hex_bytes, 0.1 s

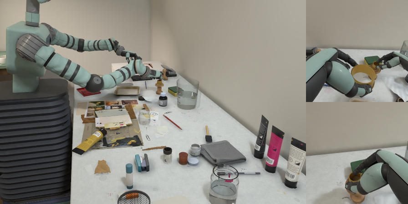R 26 474 1558, 11 64 76, 99 0 -14, 10, tips 13 23 105, 13 55 106, 6 36 62. L -111 402 1628, 37 64 -67, -87 0 -49, 28, tips 14 -12 104, 14 -66 105, 5 -37 53. Base. Camera 575, 0 37 93, 100 0 0

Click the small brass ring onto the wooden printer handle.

80682E7FD800800800FFF80D86B7DA81A78E7D38008007F3800800800800800800D7D800800800800800800800800800800800800
